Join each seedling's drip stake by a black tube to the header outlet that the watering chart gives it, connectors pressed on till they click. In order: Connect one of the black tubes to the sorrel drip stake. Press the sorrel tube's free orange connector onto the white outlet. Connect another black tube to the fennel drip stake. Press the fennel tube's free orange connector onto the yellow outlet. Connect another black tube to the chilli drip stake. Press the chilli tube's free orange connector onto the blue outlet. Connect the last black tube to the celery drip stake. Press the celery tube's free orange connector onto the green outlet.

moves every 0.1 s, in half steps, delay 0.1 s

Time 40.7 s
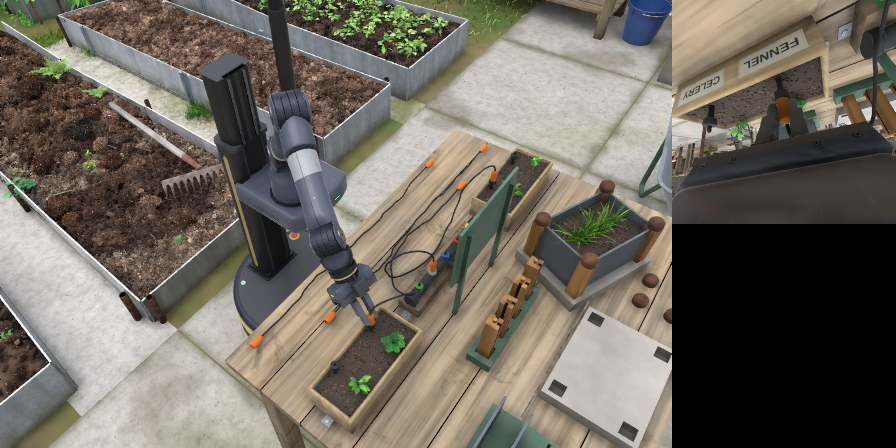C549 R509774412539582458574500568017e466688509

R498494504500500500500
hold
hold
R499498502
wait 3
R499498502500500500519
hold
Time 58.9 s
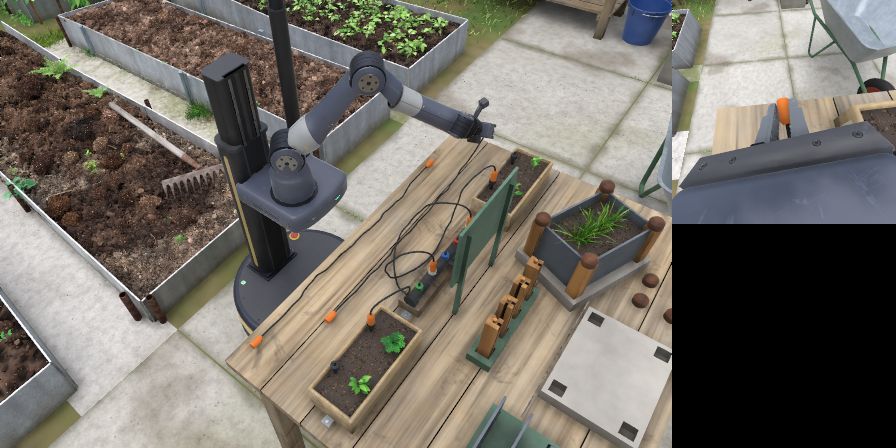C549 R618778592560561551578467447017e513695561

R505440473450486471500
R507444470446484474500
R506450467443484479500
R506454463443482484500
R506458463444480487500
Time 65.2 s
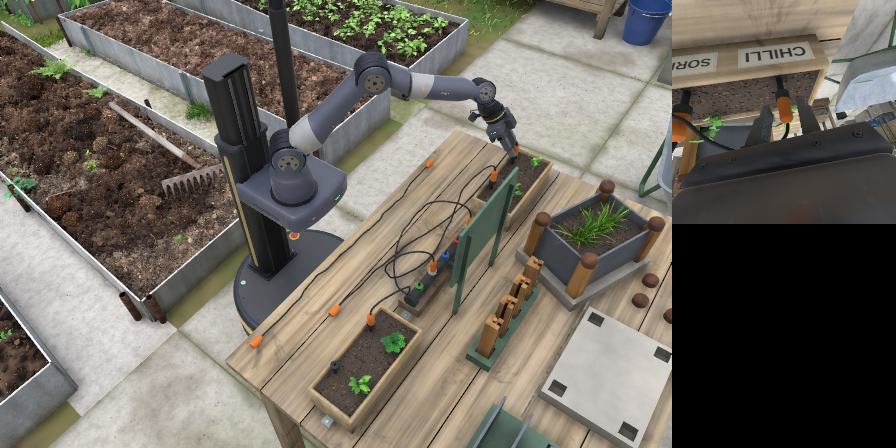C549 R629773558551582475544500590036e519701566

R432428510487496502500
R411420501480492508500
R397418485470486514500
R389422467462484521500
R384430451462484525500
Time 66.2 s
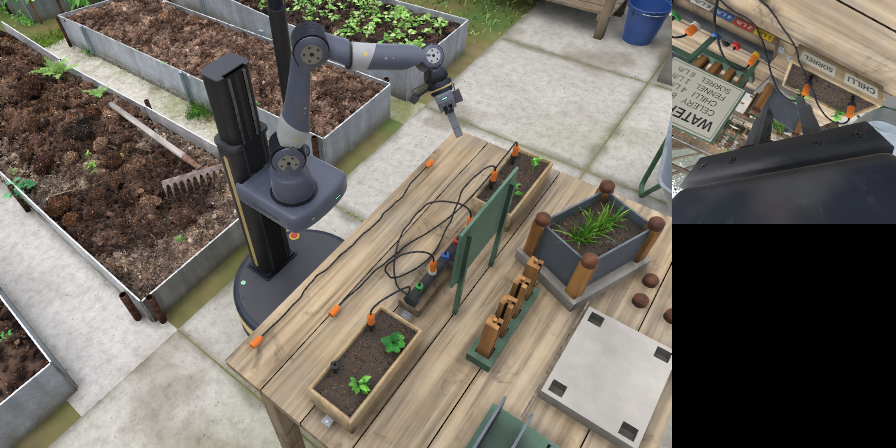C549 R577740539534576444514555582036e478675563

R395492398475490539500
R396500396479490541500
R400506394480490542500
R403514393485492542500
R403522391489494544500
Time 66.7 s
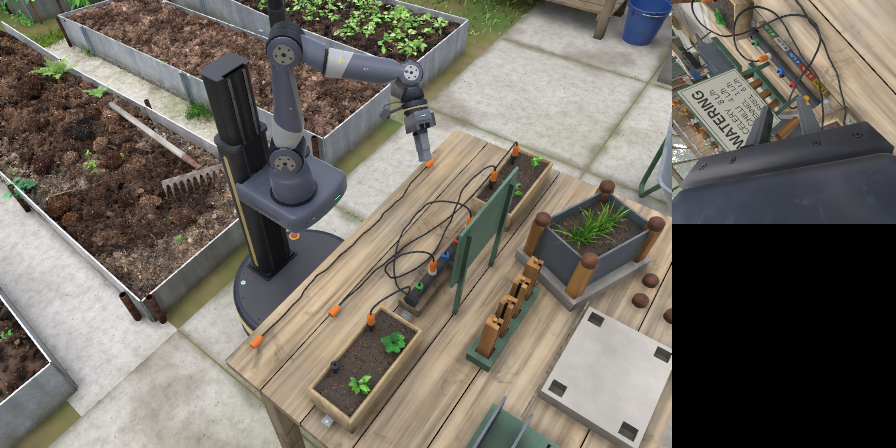C549 R549740511513572432482570569036e462672559

R407528393490492545500
R411534395492492545500
R413540394496494547500
R417548396499494549500
R416556397503494551500
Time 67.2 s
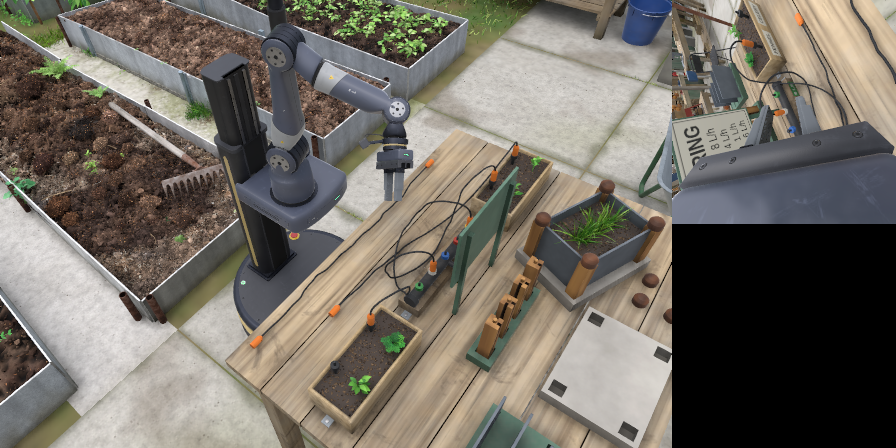C549 R525749483489568427449559563036e461672556

R420564402507494551500
R421574405511494553500
R426582412515496553500
R431590421517496549500
R440596433517496541500
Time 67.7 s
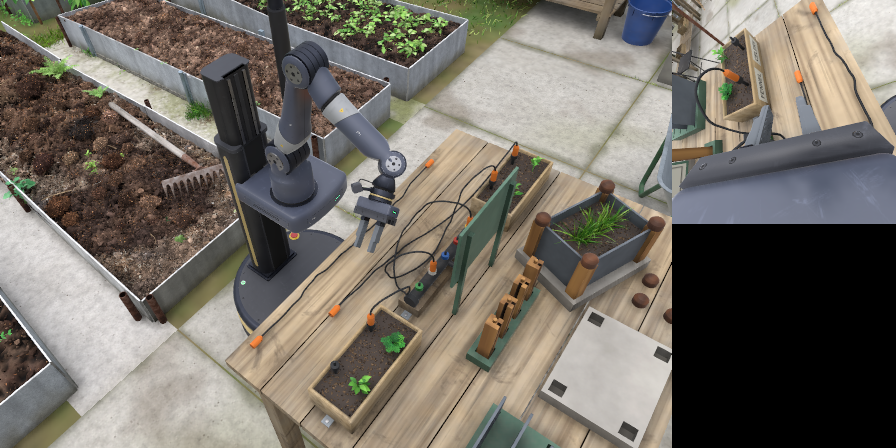C549 R503770456458562434425517564036e479678536

R449594446516498531500
R460582459510500519500
R473564470505500507500
R481542481
R488524489
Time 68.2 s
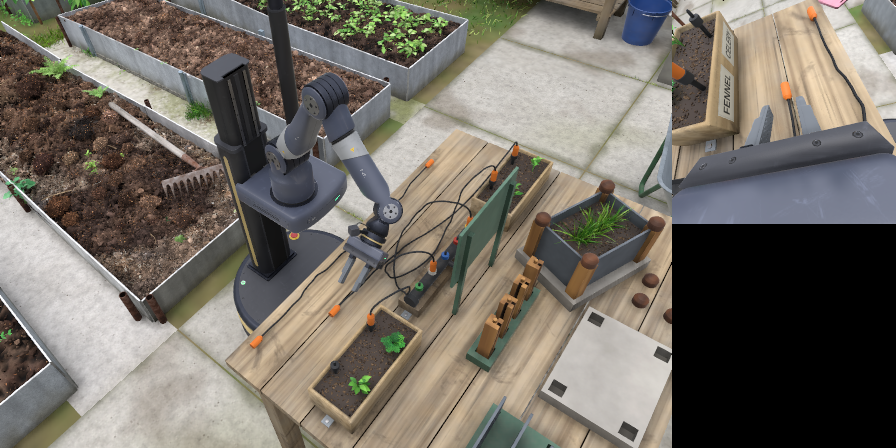C549 R494789446449561439423500564036e487687522

R495510497
hold
hold
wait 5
R484508483499500502500
R470518466499498502500
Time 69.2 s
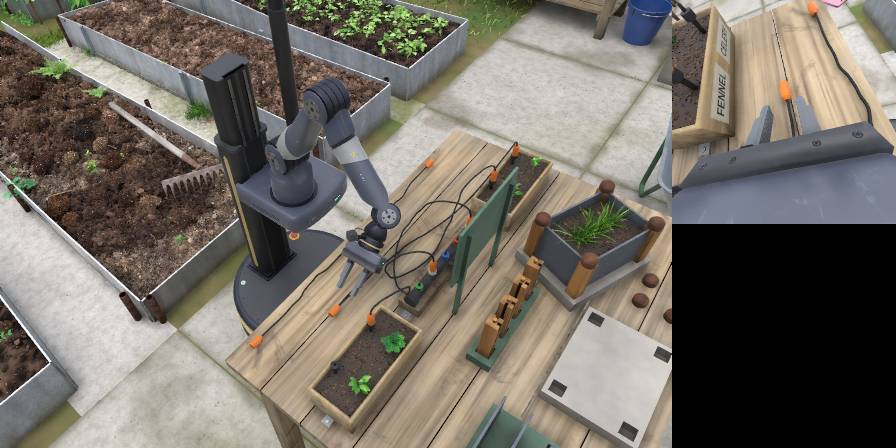C549 R493791445449561439423500564036e488689520

R462526460
R463528463
R473528470498498499500
R484526483
R492520494
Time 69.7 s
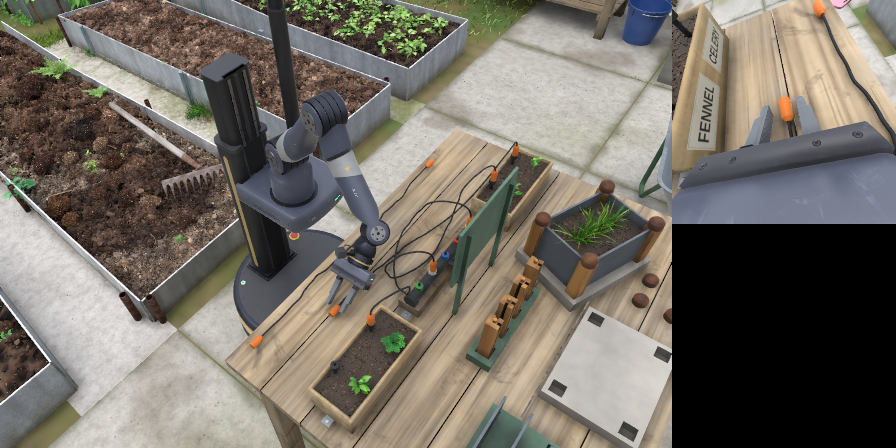C549 R485798436450560438422500563036e487693511

R496514498
hold
R500504500
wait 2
R499504502500500500464
hold
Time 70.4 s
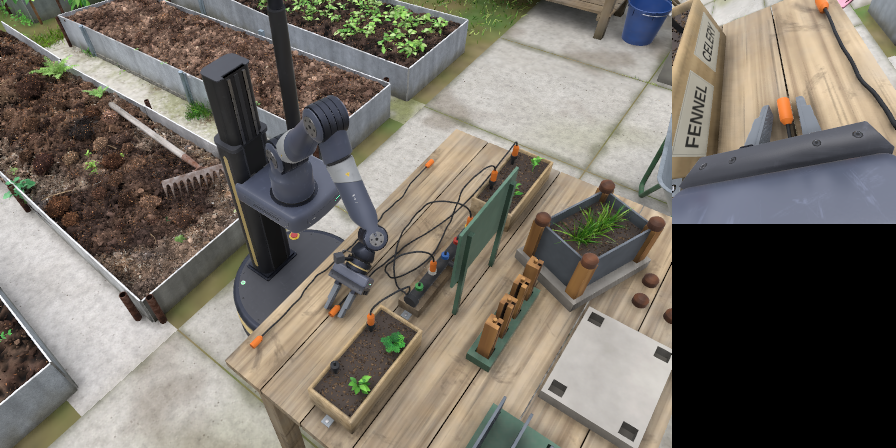C549 R484801435450559437422500562036e487695509

hold
hold
hold
hold
R500492500
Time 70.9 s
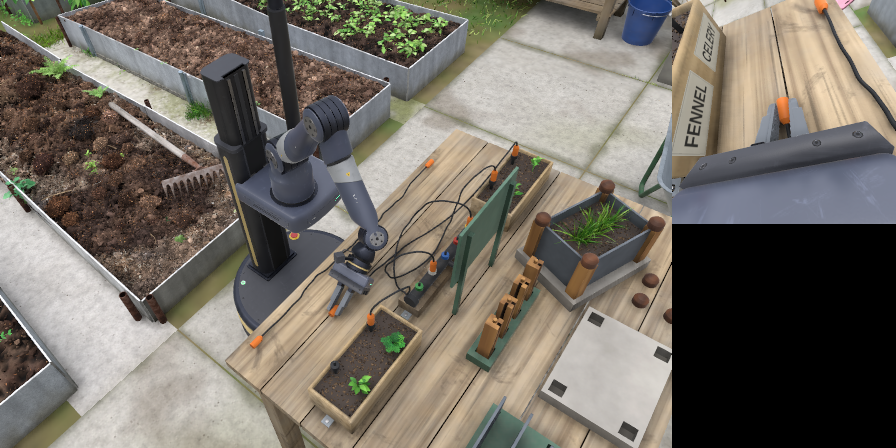C549 R484801435449559437422500562017e487695509

R500470500
R504440502501500498500
R510412507499500497500
R523398512492500485500
R535396516481500463500
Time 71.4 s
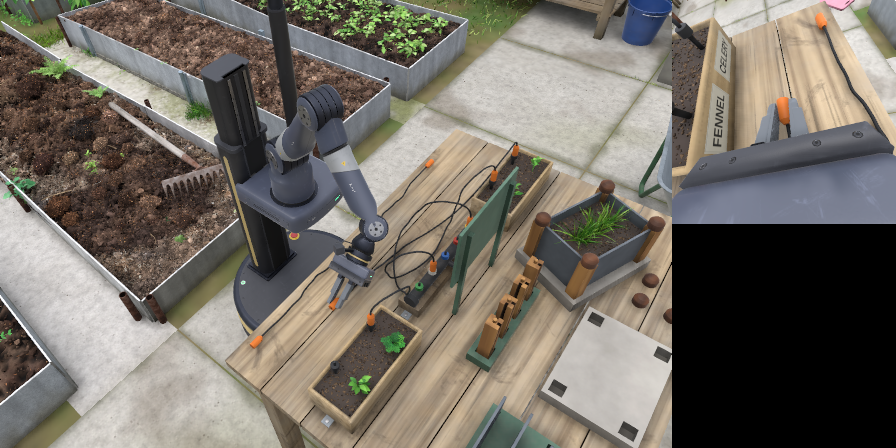C549 R486786436451560437422502562017e481686520

R544402519478500448500
R554412526480500442500
R564422529486502441500
R571430533491502439500
R578440536497504440500
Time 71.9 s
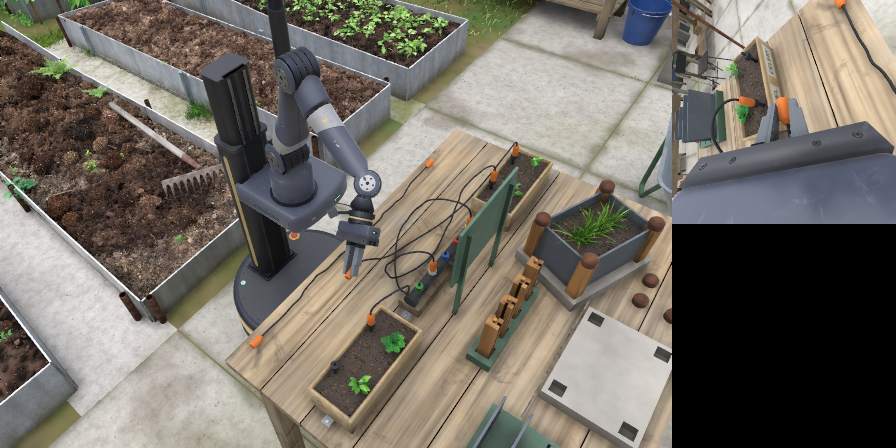C549 R499764442479565427433545559017e469676537

R582450541504504441500
R586460543509504439500
R590468544515504440500
R592478544522506441500
R593488542527508444500
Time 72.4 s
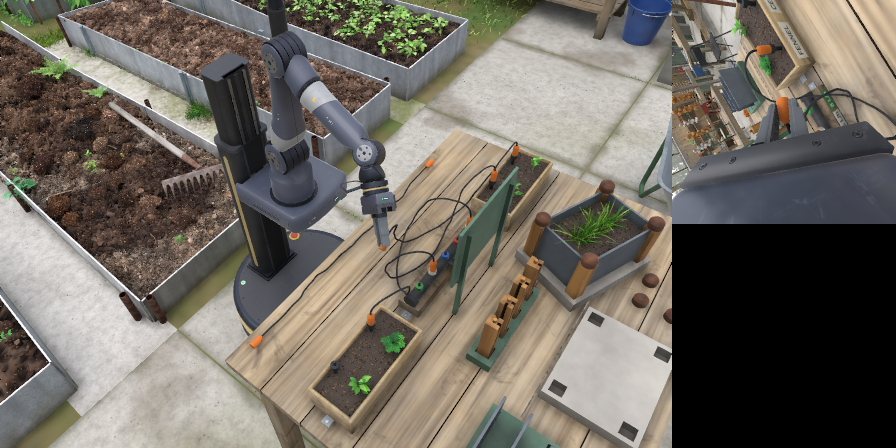C549 R522751453514570430471571565017e462672549

R593498542532508447500
R590510540538508452500
R583520535542510459500
R581530531547510461500
R575540525551512468500
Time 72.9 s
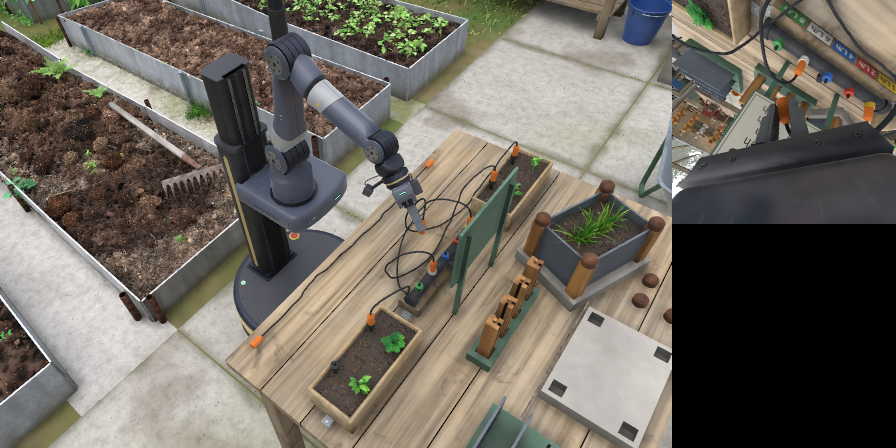C549 R547752464543575450509552585017e466673546

R563550517552514473500
R549558510550512478500
R531566501540510487500
R515562497526506493500
R504548500513502498500
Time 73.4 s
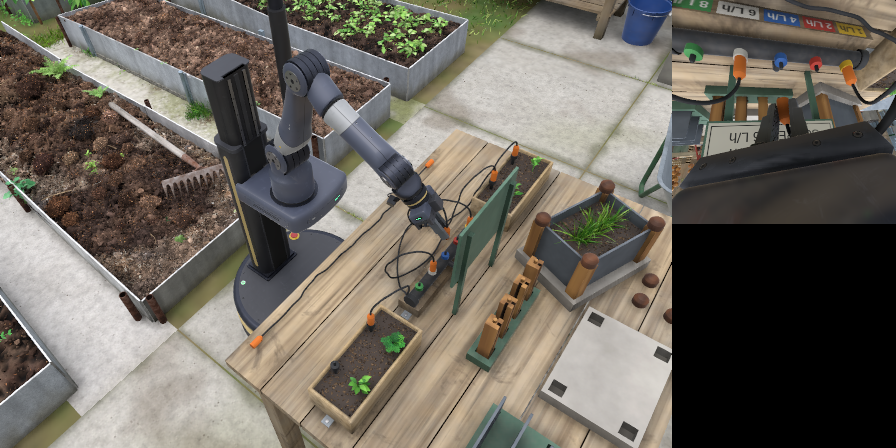C549 R562765468557580479527506596017e477679534

R499532502
R497518501
R497512501500500500500
R497506501
R498504499
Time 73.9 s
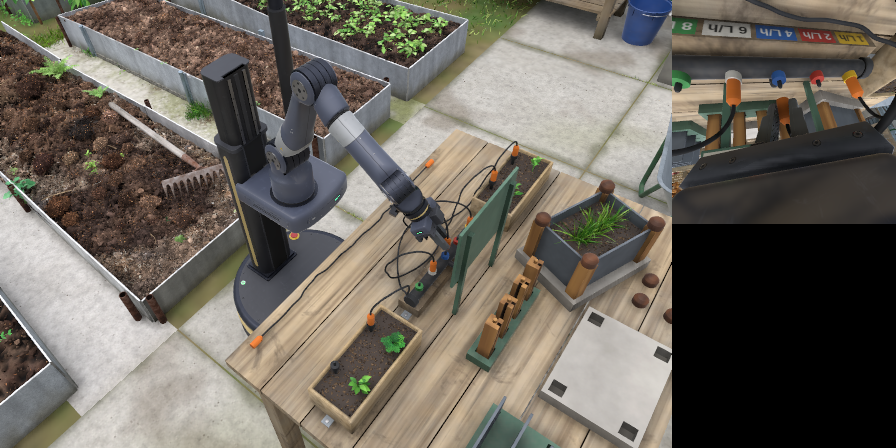C549 R563774468557580483528501596017e480681529

hold
hold
hold
R497504501
R497512501
R497516501
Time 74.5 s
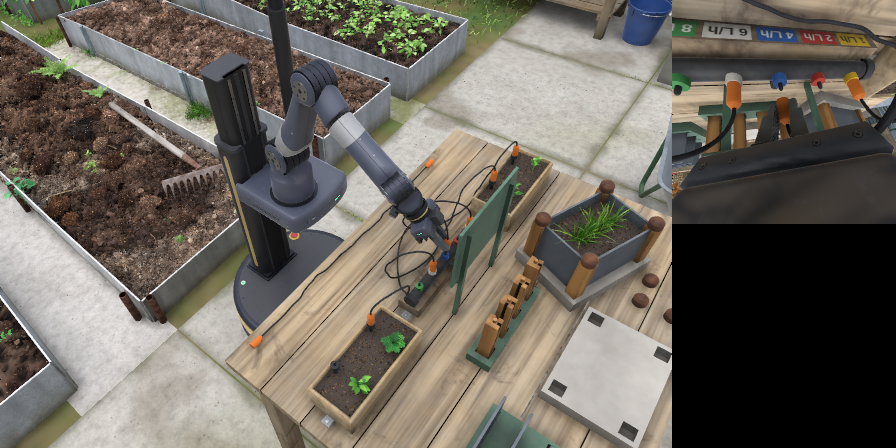C549 R563775467557580483528500596017e481682529

R497514501
R499512502
R500512500
R500514500
R497518501502500501500
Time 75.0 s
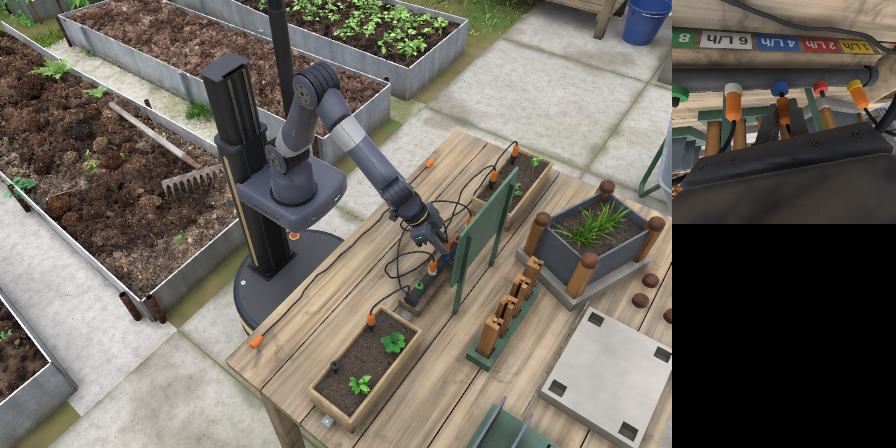C549 R563779468557580483528500596017e483683527

R497524501503500504500
R496532503503500506500
R498540504503500508500
R497544505504500509500
R497542505
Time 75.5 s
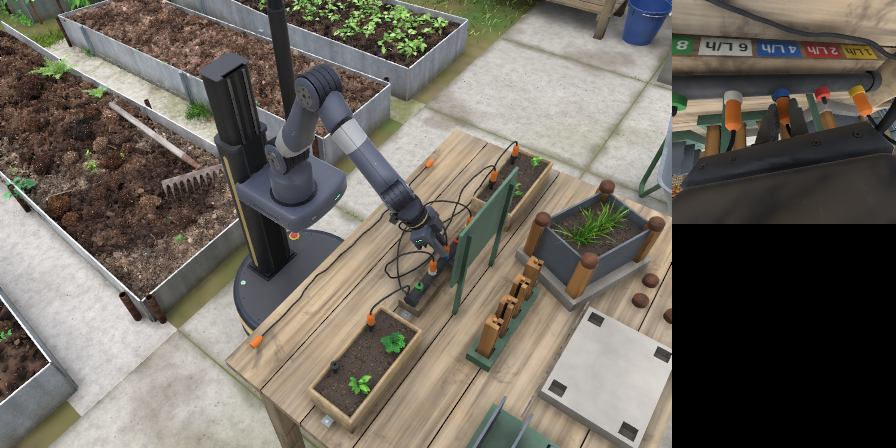C549 R563782468557580483528500596017e484684526

R497540505
R496524503502500505500
R498508499500500500500
R498498499
R498494499
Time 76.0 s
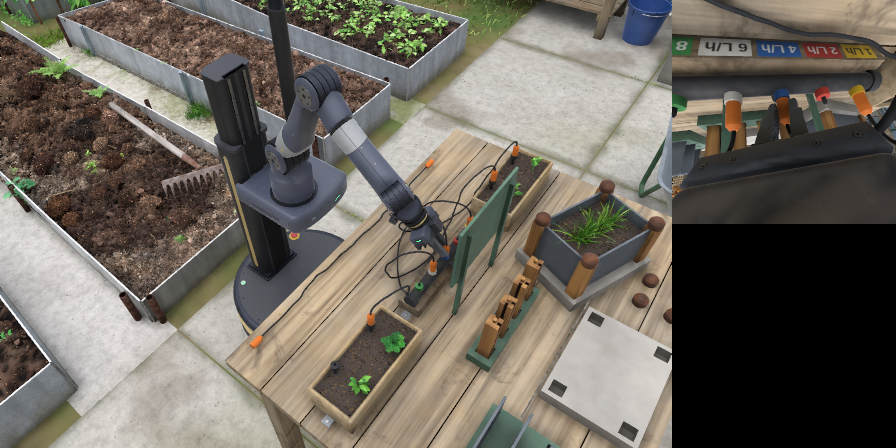C549 R563782468557580483528500596017e483684526

R498492499498500499500
hold
hold
R497498501500500500500
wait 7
R497498501500500500519
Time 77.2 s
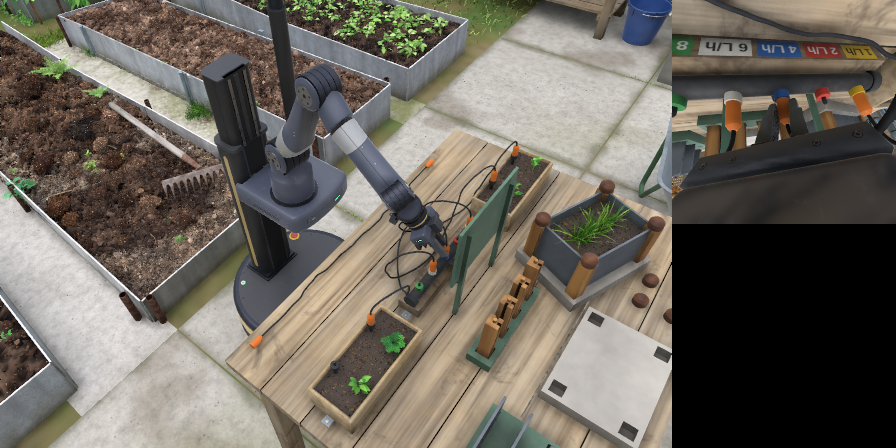C549 R563782468557580483528500596017e483684527

hold
hold
hold
hold
R489486503
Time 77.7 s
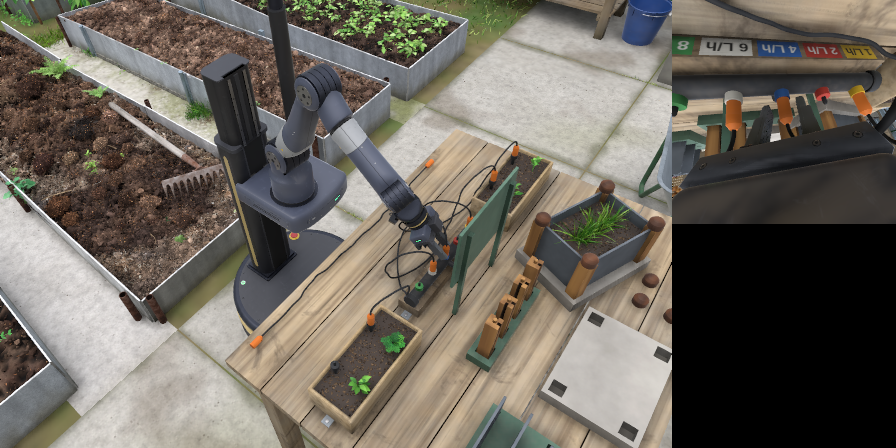C549 R563781468557580483528500596036e483683527

R472466506498500499500
R451444508494500499500
R430430509487496502500
R412422508477492506500
R402418503466492509500
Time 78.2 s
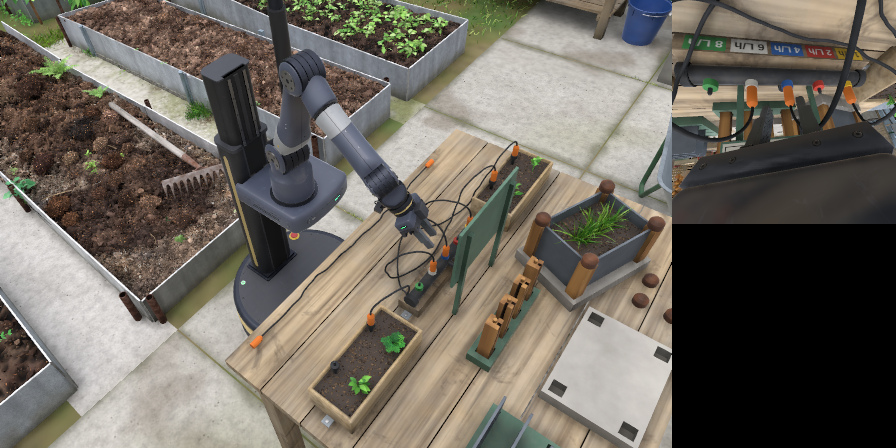C549 R551768469557580479526507596036e474678534

R395422497459490514500
R389430492456488520500
R383440482456488529500
R379448473455490535500
R377460467456490540500
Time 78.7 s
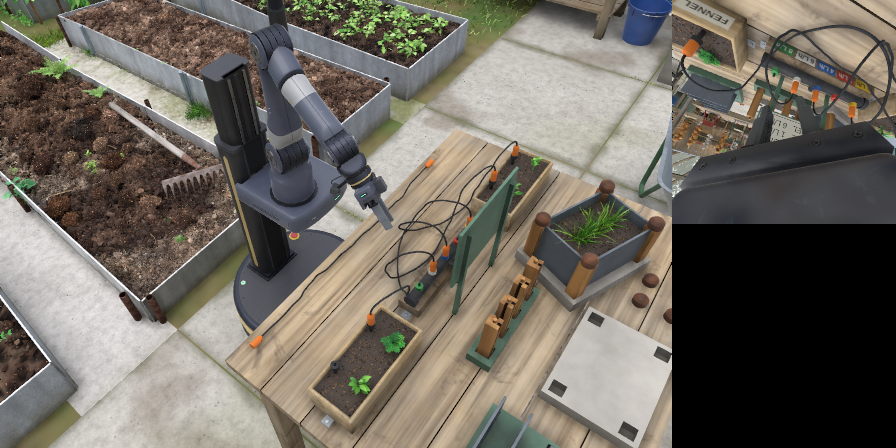C549 R521750467546576454511547588036e453671557

R375474462458492546500
R379488455462492550500
R383502452470492554500
R389516449475494557500
R393526446479496561500
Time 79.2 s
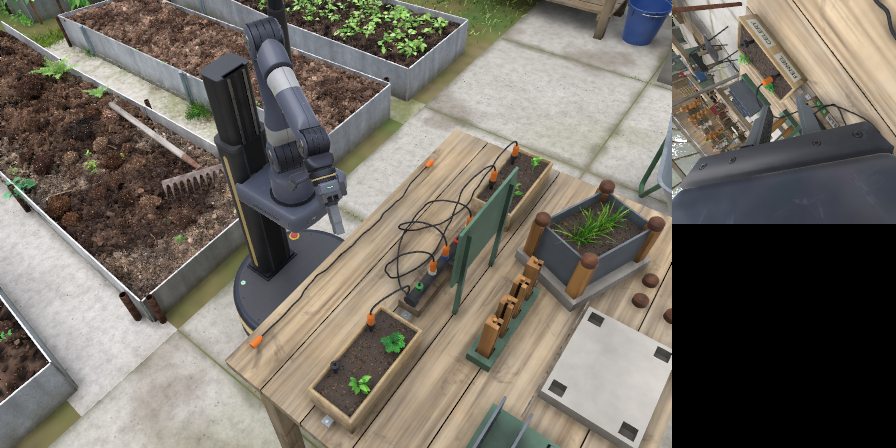C549 R489746456518570431476571566036e447672568

R398538445485496562500
R404548446493496562500
R412558445499498563500
R416566445505500564500
R424574447511500562500
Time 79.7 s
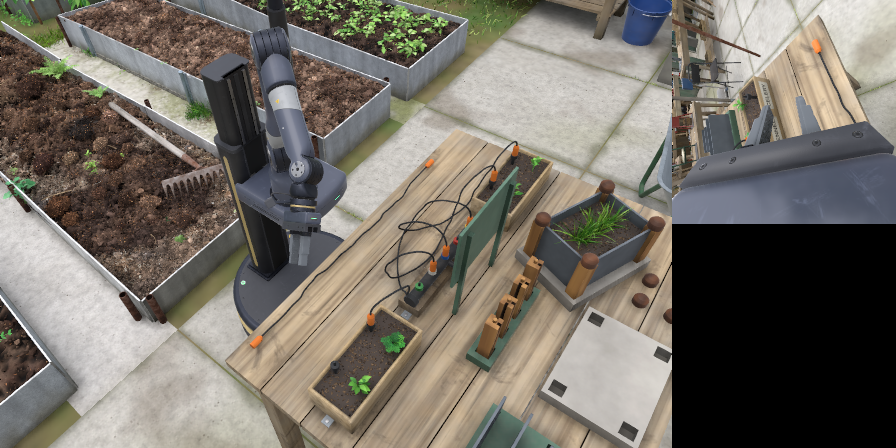C549 R463758442482565426437550559036e453671554

R430582448516500560500
R438590450519500555500
R446594452518502543500
R459586458514502530500
R468574465510500516500
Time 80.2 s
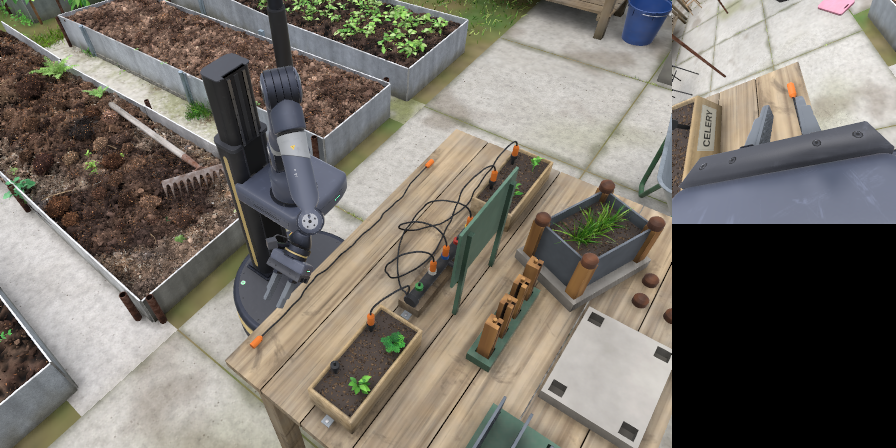C549 R445781429452560436423506564036e461680522

R478552477503500506500
R485536485
R495518493
hold
R499500502
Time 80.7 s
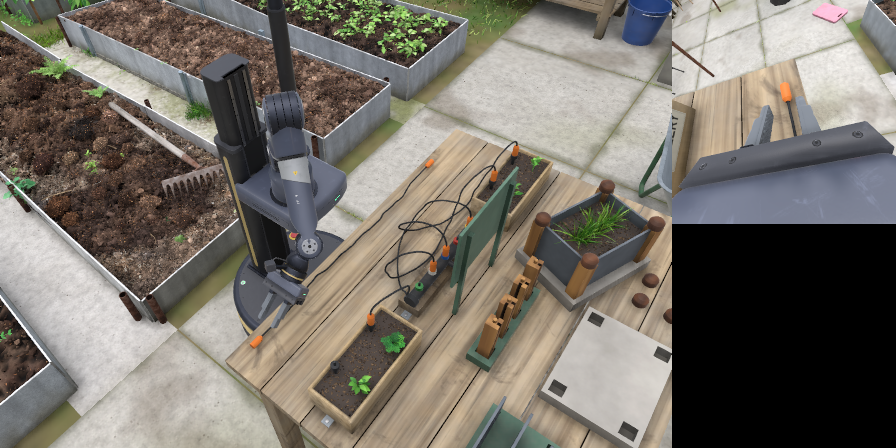C549 R441792424449559438423500564036e462688508

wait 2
R491504491
R477512475
R468522465
R465526464
R470528471
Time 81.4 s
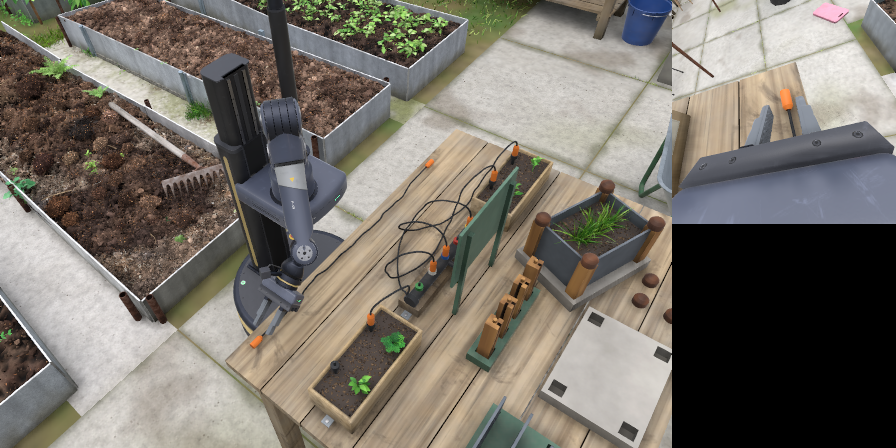C549 R436795418449559438423500564036e459692502

R481528481
R491522491
R496516498
R500510500
hold
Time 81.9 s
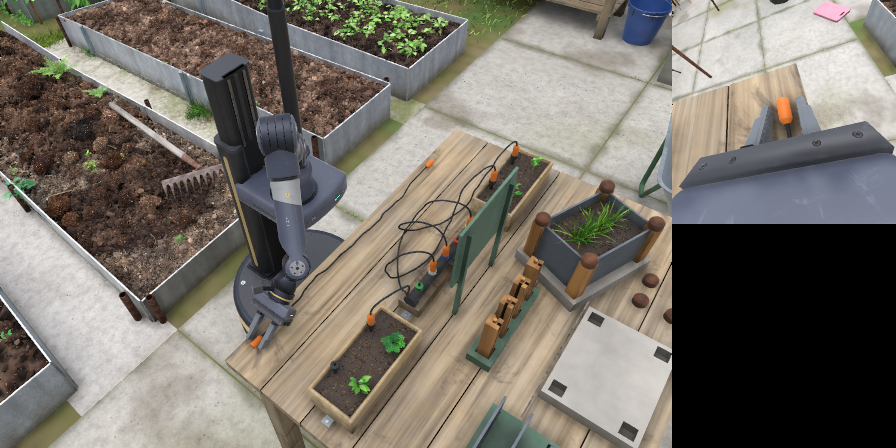C549 R432801414449559438423500564036e458696497

R500504500502500501500
hold
hold
R499504502501500498465
hold
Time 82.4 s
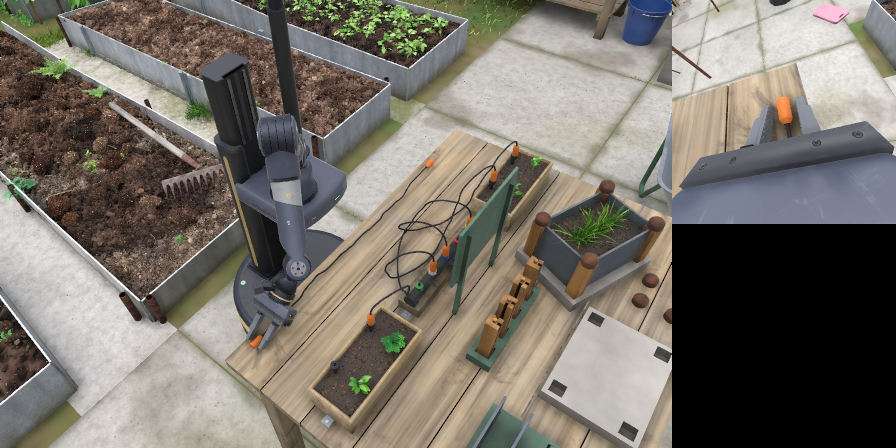C549 R432801414448559438423500564035e458696497

hold
hold
R500504500
hold
hold
R500490500
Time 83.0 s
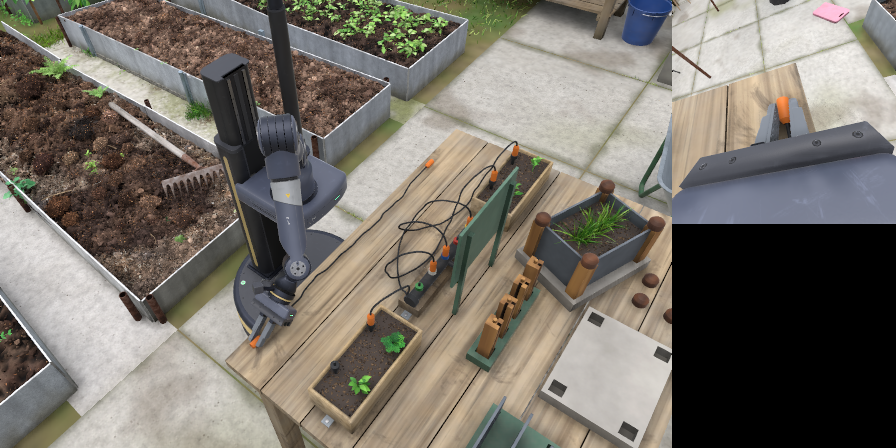C549 R432801414448559438423500564017e458696497

R503468499
R506438497497502494500
R513418493490504486500
R519414490484508471500
R527420487477512457500
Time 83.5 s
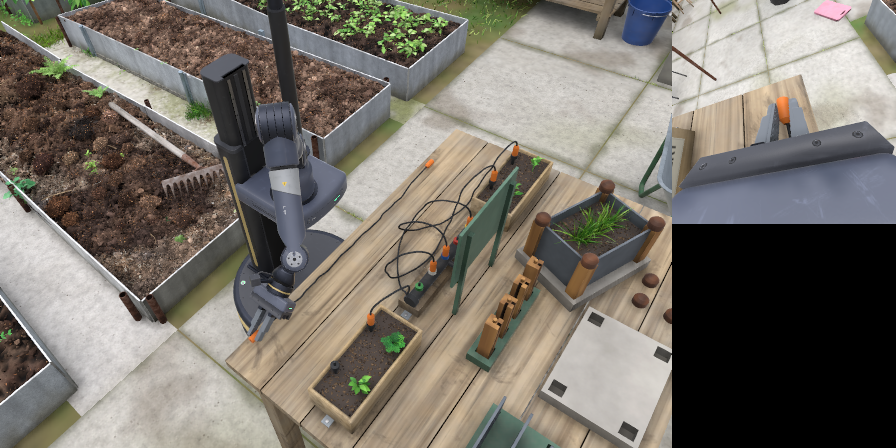C549 R434790413451560437424506565017e458690504

R533428484478514448500
R538434479477514445500
R542440477481516445500
R544446476487516443500
R550450474490518441500
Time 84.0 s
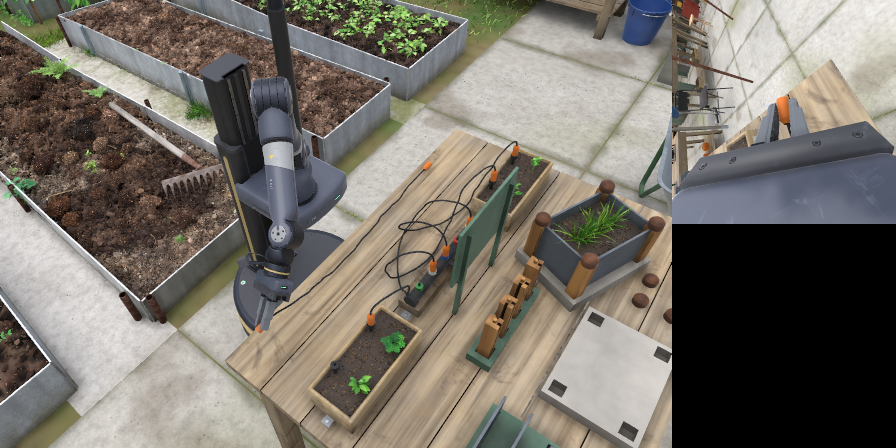C549 R443771408471565430447550568017e455682517

R552456473492518442500
R555464472497520442500
R556468471499522441500
R559476470505522442500
R559480470510522442500
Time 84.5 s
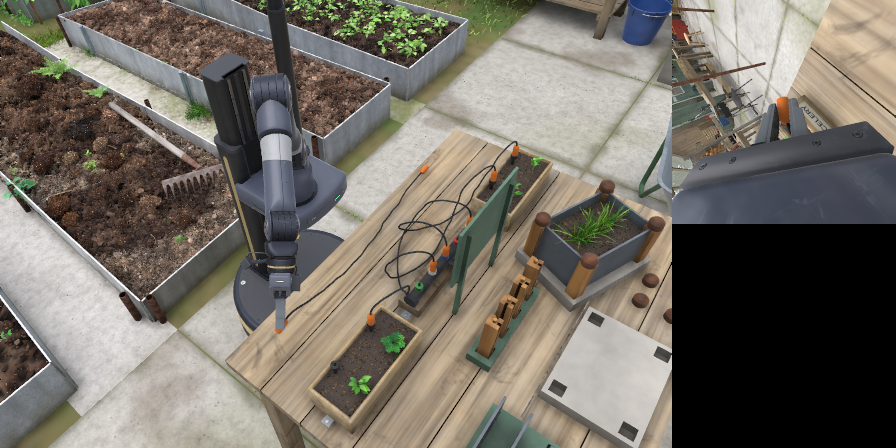C549 R459759399497571429501571571017e455682516

R558486471512524443500
R558490471515524445500
R557496473519526447500
R554502474522526449500
R549508476525528452500
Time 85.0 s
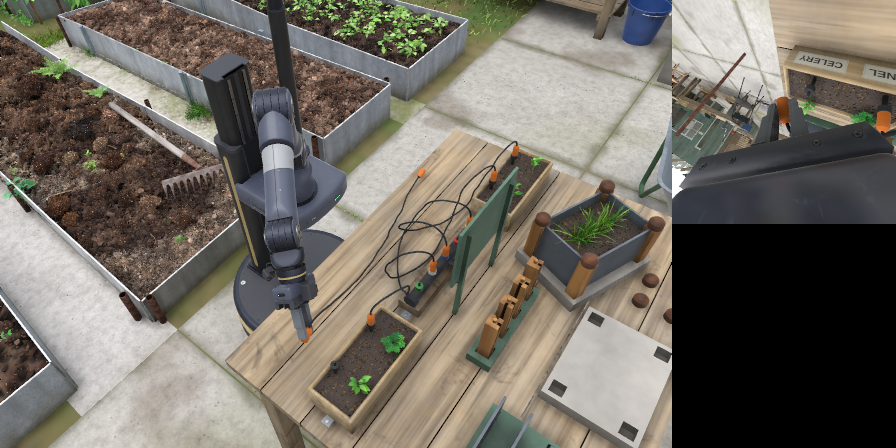C549 R475756391520576438550546573017e456688507

R544512476528528456500
R539516482529526461500
R530522486526524468500
R518526491518518478500
R509528496511510488500
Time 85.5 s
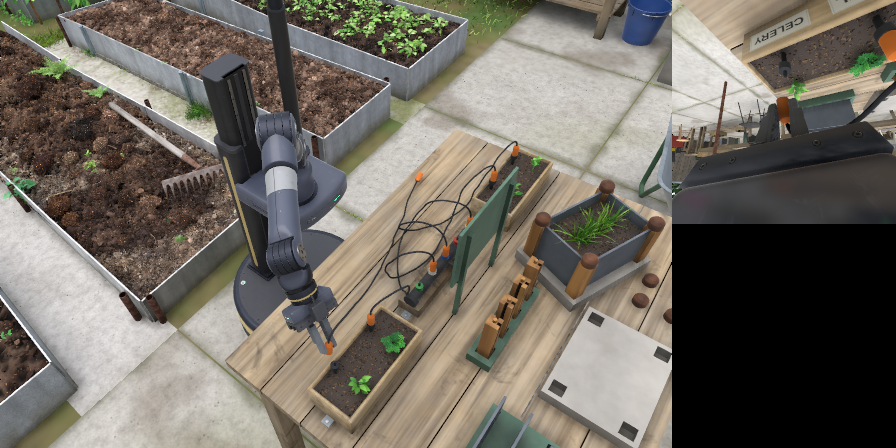C549 R485761386534580451577506563017e458697496

R503522499505504494500
R500516500
R499510502
hold
R499502502
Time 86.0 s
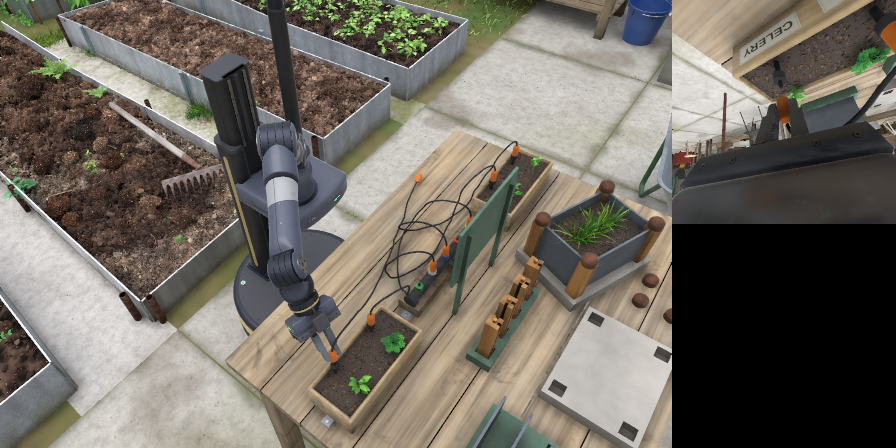C549 R486766385536581453579500561017e458699494

hold
hold
hold
hold
R501498503
